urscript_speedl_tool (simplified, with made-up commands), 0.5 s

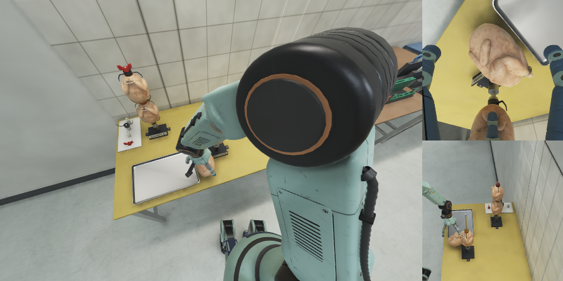R -34 611 301, 13 97 22, -57 -11 81, 142, tips 0 -82 147, 71 41 147, -71 41 147. Base. Head 0 56. Camera 755, 0 83 56, 100 0 0

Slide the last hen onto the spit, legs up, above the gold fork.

speedl(in_tool([0.005, -0.002, 0.143, 0.00, -0.01, 0.04]), a=5)
rq_move(0)
set_thumb([0.000, 0.000, 0.000])
set_index([0.000, 0.000, 0.000])
set_middle([0.000, 0.000, 0.000])
set_base([0.000, 0.000, 0.000])
set_head([0.00, 0.00])
